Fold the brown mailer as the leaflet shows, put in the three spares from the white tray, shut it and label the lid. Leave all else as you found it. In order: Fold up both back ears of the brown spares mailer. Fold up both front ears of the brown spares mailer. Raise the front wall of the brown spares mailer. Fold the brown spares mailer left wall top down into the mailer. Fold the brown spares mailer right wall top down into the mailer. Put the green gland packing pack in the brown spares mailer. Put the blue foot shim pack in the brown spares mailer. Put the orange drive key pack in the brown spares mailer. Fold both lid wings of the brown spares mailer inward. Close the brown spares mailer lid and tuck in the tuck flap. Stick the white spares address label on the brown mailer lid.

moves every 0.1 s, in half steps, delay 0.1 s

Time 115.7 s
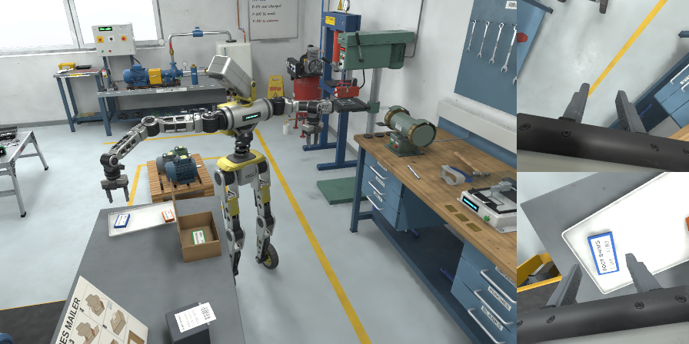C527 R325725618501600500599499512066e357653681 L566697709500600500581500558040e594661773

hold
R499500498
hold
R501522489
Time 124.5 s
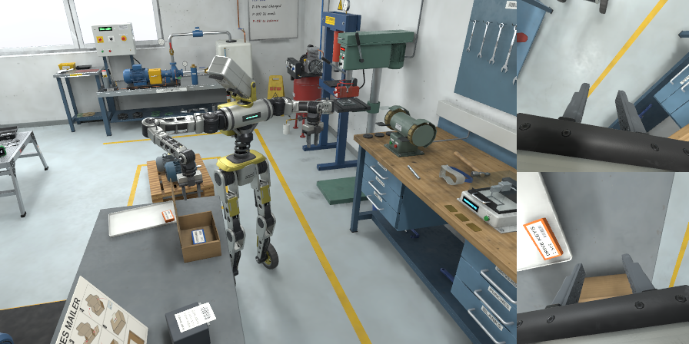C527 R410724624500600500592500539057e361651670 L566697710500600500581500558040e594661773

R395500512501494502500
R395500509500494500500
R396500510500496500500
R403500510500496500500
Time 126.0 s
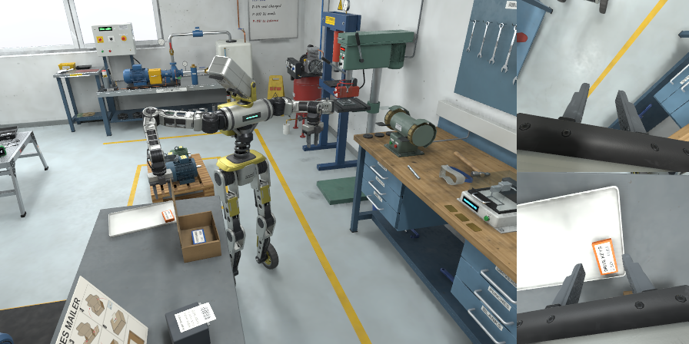C527 R377725628500600500590500543057e357644692 L566697710500600500581500558040e594661773

R521580458e507530428
R519600457e512528422
R512596473e515524432
R506568488498500501500
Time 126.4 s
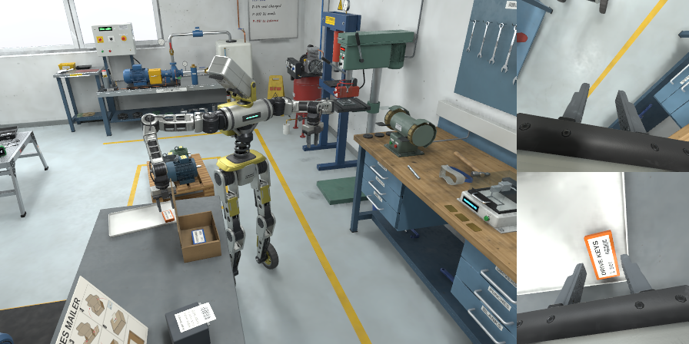C527 R380742620500600501590499544053e358649680 L566697709500600500581500558040e594661773

R502538496
R500516500
hold
R500500500
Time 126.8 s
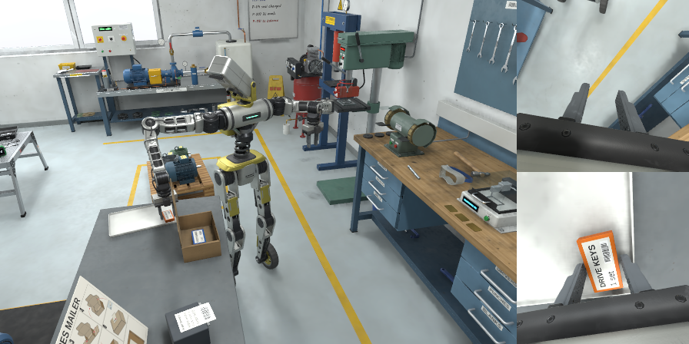C527 R381749619500600500590500544053e360651674 L566697710500600500581500558040e594661773

R500500500500500500492
hold
R500500500500500500492
hold
R500500500500500500492
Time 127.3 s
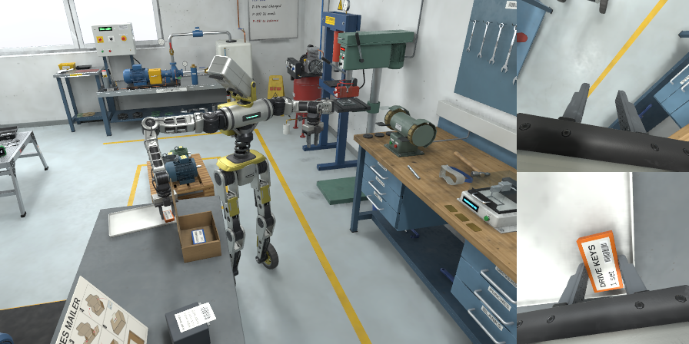C527 R381749619500600500590500544045e360651674 L566697710500600500581500558040e594661773

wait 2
R500456500
R501414502
R509398505
R524406511e491492540
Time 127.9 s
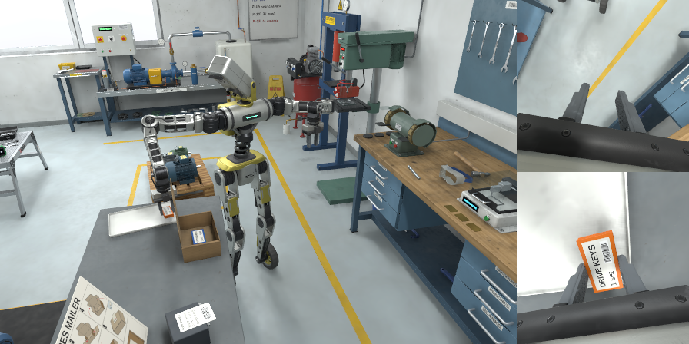C527 R381740619500600500590500544044e358649678 L566697709500600500581500558040e594661773

R552434520502504499500
R576462532
R592482537500504500500
R597494533500506500500
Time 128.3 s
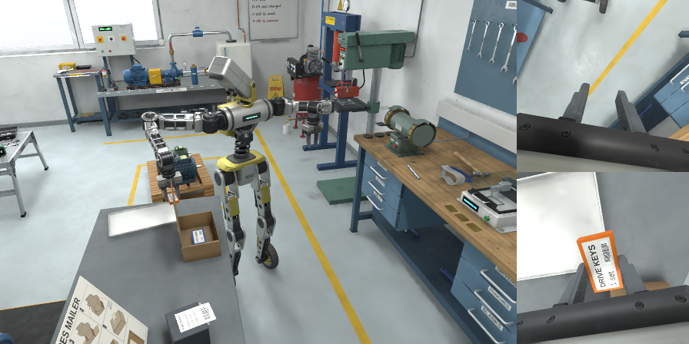C527 R391725624500600500591500542044e357648683 L566697710500600500581500558040e594662773

R596500509502508499500
R591502480502508499500
R573502448500506500500
R552500421500506500500
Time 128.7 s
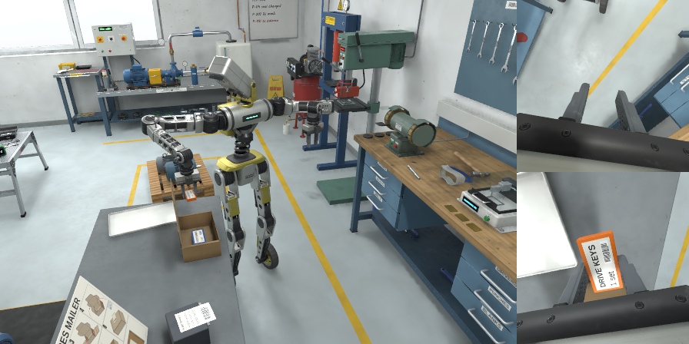C527 R412725626500600500593500538044e360650672 L566697710500600500581500558040e594662773

R534498407500506500500
R525500402500504500500
R519500398497504500500
R519498398497506500500
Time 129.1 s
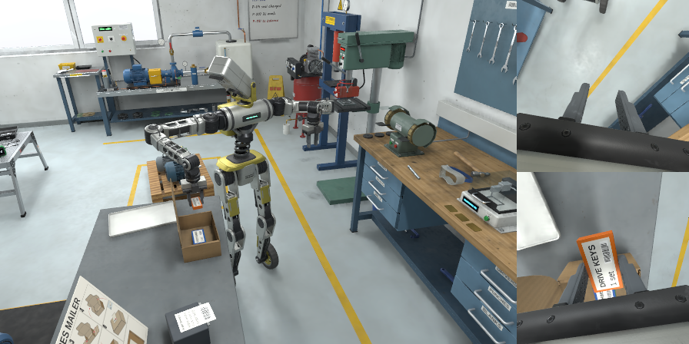C527 R420725606500600501594500534044e369655655 L566697710500600500581500558040e594662773

R519498398e556516438
R519500398500504500500e566510438
R518498397498506501500
R517498405
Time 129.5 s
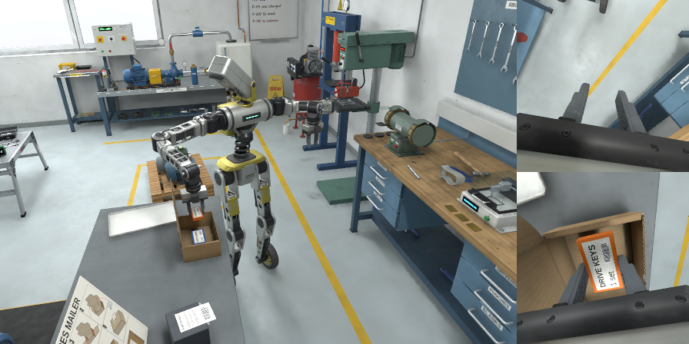C527 R425725584500600501595499530044e382659641 L566697710500600500581500558040e594661773

R510500441497502500500
hold
R496498498
hold
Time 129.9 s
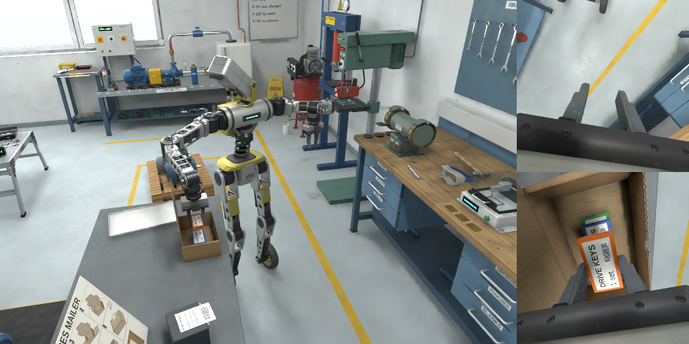C527 R427725571500600500596500528044e392661634 L566697709500600500581500558040e594661773

hold
hold
R500528500
R500556500
R500568500
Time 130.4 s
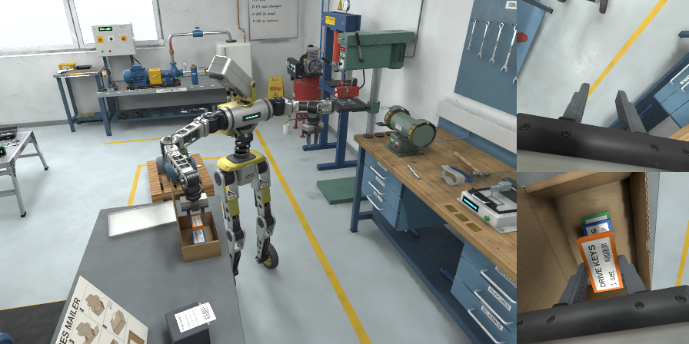C527 R427727571500600500596500528044e392662634 L566697710500600500581500558040e594661773

R499564498
R500552500
R498536501
R500516500
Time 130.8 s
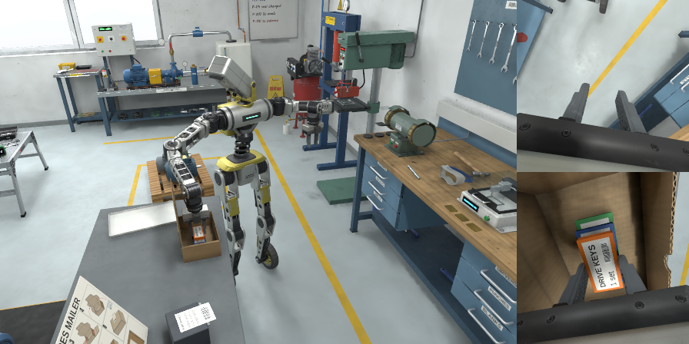C527 R427741571500600500596500528044e395666633 L566697710500600500581500558040e594661773

R500506500
hold
hold
R500506500500500500510
R500506500500500500508
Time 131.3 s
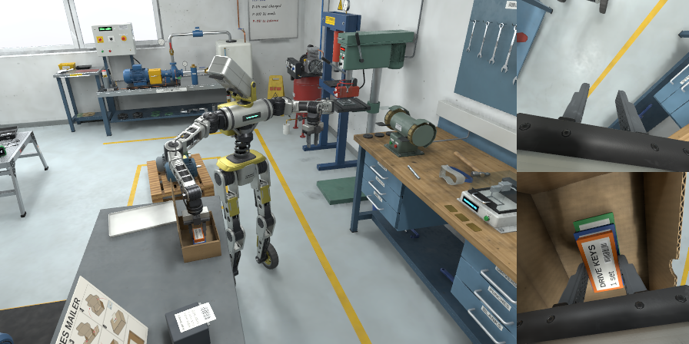C527 R427742571500600500596500528044e396667633 L566697710500600500581500558040e594661773

hold
hold
R500478500
R500436500
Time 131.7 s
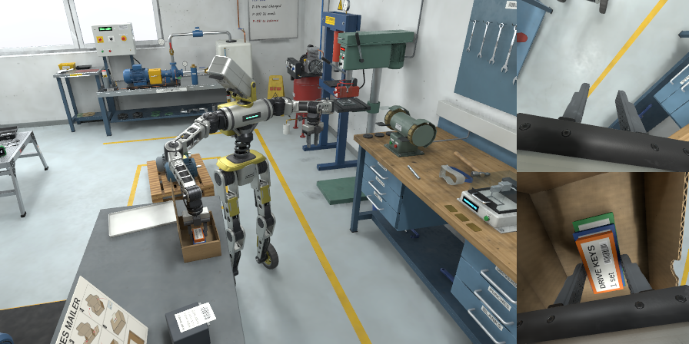C527 R427743571500600500596500528052e396667633 L566697710500600500581500558040e594661773

R506410511500498500492
R517410528500496500500
R527428547500494500496
R539448566500490500500
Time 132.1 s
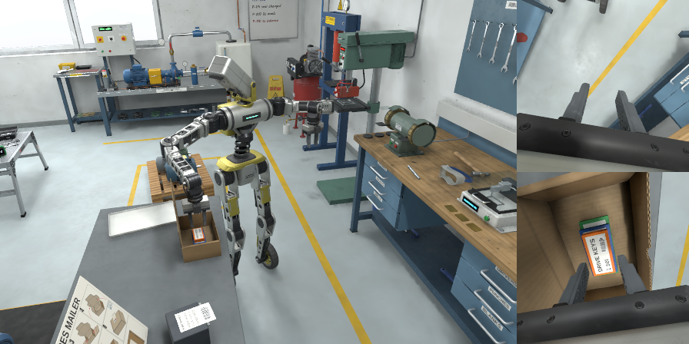C527 R428727574500600500596500529044e391662635 L566697710500600500581500558040e594661773

R546462578501488502500
R549466581503488500500
R549466581502488499500
R548468584502488499500e488488507
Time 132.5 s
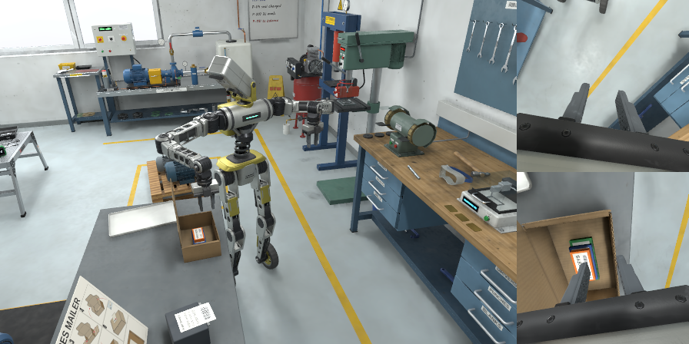C527 R438717590500600500593501537040e385659639 L566697710500600500581500558040e594661773

R548468584502488499500e494486502 L498498501
R548468584503488500500
R550468583503488500500
R549466581500488500500
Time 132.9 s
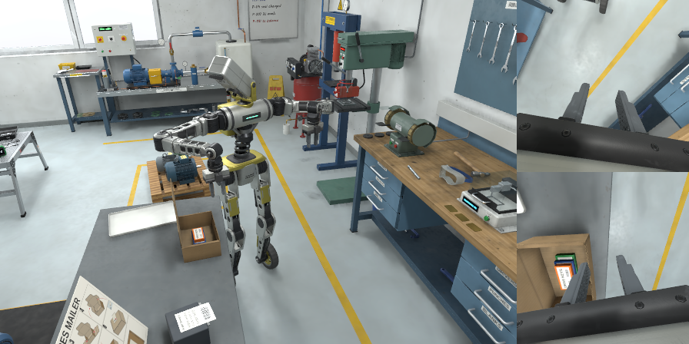C527 R448710608500600500589500545040e384657640 L565697710500600500581500558040e594661773

R549466581500488500500
R549466581502488499500
R550468583503488500500
R549466581503488500500
